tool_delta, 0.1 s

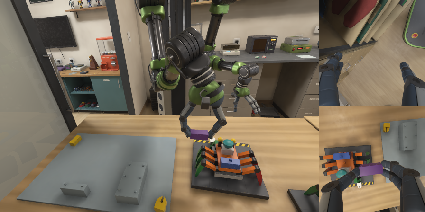R 92 295 360, -15 98 -14, -97 -12 20, 44, tips 0 -32 145, 12 29 146, -12 28 146. L 474 514 803, 19 91 -37, -40 42 81, 126, tips 0 75 145, 12 -74 147, -12 -74 147. Base. Camera 1312, -4 48 87, 100 8 0

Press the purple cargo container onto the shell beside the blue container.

R505430496501500503485t500525492i500483495m500482495 L500500500500500500500 B500500500
